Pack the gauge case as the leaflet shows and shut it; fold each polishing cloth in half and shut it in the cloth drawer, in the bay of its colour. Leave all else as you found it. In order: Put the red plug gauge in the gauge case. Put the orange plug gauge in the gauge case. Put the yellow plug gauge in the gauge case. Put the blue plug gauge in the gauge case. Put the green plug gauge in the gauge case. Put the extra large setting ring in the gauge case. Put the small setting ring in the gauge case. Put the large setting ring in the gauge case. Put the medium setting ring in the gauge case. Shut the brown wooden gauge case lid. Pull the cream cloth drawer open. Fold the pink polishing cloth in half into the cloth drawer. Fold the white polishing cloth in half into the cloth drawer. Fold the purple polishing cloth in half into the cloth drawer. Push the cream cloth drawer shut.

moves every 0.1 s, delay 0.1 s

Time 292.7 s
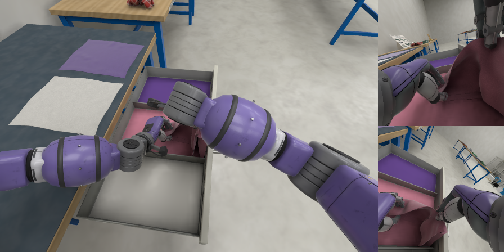C555 R507611328500600500543501590000t515539625i522550626m504550625r487547622e564579275 L482637336539587532508531405022t515473624i521438625m504435625r488437622e404572268 E506554

Lt500496500i500505500m500504500r500506500
Lt500496500i500505500m500504500r500506500
Lt500496500i500505500m500504500r500506500
Lt500496500i500506500m500504500r500506500
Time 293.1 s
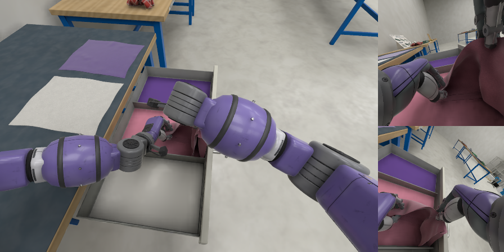C555 R507611328500600500543501590000t515539625i522550626m504550625r487547622e564579275 L482637336539587532508531405012t515469624i521444626m504440625r488444622e404572268 E506554

Lt499496500i500506499m500504500r500506500
Lt499496500i500506499m500504500r500506500
Lt500496500i500505499m500505500
Lt500495500m500505500
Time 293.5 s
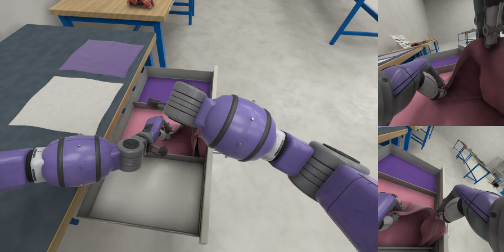C555 R507611328500600500543501590000t515539625i522550626m504550625r487547622e564579275 L482637336538587532508531405002t515465624i521450625m504445625r487452622e404572268 E506554

Lt500495500m500505500
Lt500493500m500505500
Lt500497499m500505500
Lt501489497i499507498m500503499
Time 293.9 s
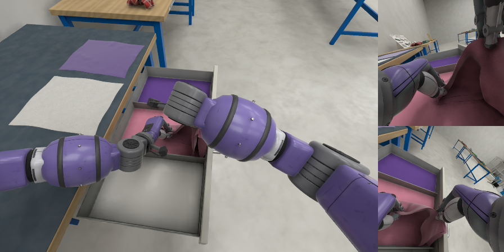C555 R507611328500600500543501590000t515539625i522550626m504550625r487547622e564579275 L482637336538587532508531405000t515464626i521450626m504449626r487453622e404572268 E506554

Lt502478492i499513495m500506496
Lt503468486i498518491m501509494
Lt503467485i497519491
hold
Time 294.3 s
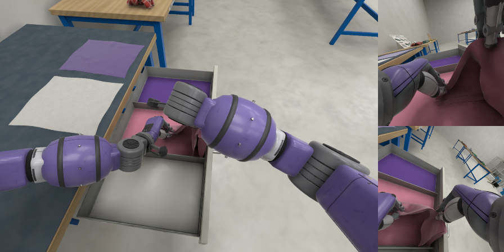C555 R507611328500600500543501590000t515539625i522550626m504550625r487547622e564579275 L482637336538587532508531405000t516462625i522450626m504451625r487453622e404572268 E506554

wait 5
L500500501
L500500501499500501500
R500500500500499500500 L498498501499501501500
R500499500 L497495501498502502500
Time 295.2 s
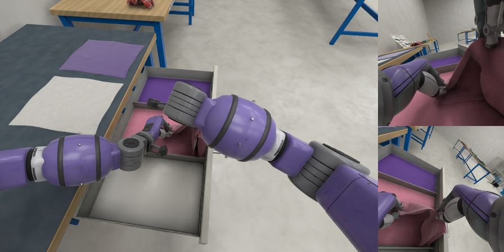C555 R507611328500600500543501590000t515539625i522550626m504550625r487547622e564579275 L482637336538587531508530405000t515461625i522449626m505450625r487453622e404572269 E506554

R499498500500497500500 L494491502497503503500
R499498501500496500500 L493488502497503503500
R499498501501495500500 L491486502496504504500
R498497500501494500500 L490485502495504505500
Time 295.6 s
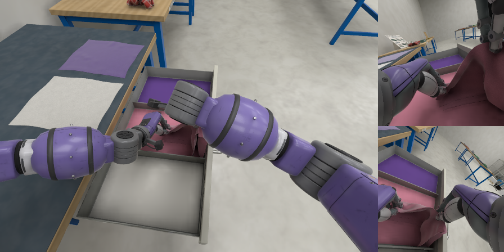C555 R507610328500600500539500592000t515539625i522550626m504550625r487547622e565578275 L479633337535590526503527404000t515461625i522449626m505450625r487453622e401567270 E506554

R498496500500494500500 L489483503496505505500
R498496501500494500500 L490482502496505505500e491476506
R497496502500493500500 L490482503496504505500e492475507
R496495502500493500500 L490484503496504505500
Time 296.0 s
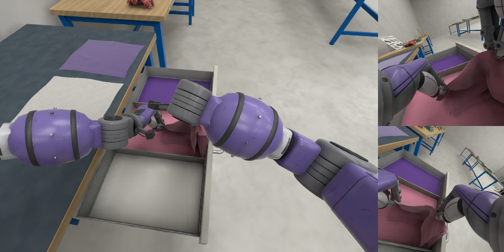C555 R506609328500600500529500596000t515539625i522550626m504550625r487547622e567577275 L475626338530594518494521402000t515461625i522449626m505450625r487453622e397558272 E506554

R495494503500493500500 L489484502496505506500
R494493503500493500500 L488482501496505507500
R494493503500493500500 L488480501496505507500
R493492503500492500500 L488480501496505507500
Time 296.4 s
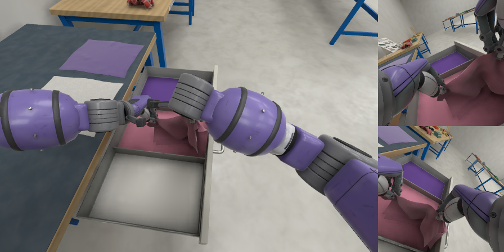C555 R504606329500600500519500598000t515539625i522550626m504550625r487547622e567575277 L470618338522597511486514402000t515461625i522449626m505450625r487453622e394549274 E506554

R492491504500491500500 L488479502496506507500
R492492503500492501500e501492505 L489480501496505506500
R493492502500493501500 L490480501497505506500
R494492502500493500500 L492481500498505506500
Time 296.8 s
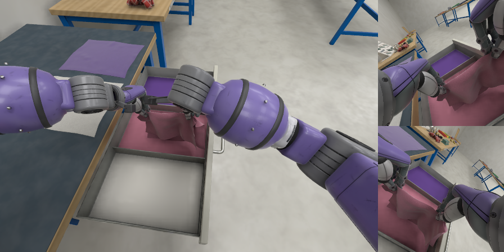C555 R500603331500600500507500600000t514539625i522550626m504550625r487547622e567573279 L464610338514599504477507403000t515461625i522449626m505450625r487453622e392540273 E506554

R494492502500494500500 L493484500498504505500
R495492502500495500500 L495485499498504504500
R496492502500495500500 L496487499499504504500
R496492502500495500500 L496487499499503504500
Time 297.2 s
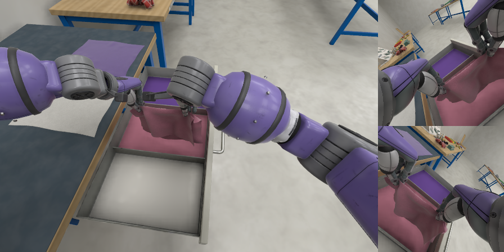C555 R498599331500600500498500600000t514539625i522550626m504550625r487547622e567571280 L461603338507600501470503405000t515461625i522449626m505450625r487453622e391535273 E506554

R496493502500495500500 L496486499499503503500e498488499
R497493502500496500500 L496487499499503503500
R498493501500496500500 L497487500499503503500
R498494501500496500500 L498489500500503502500
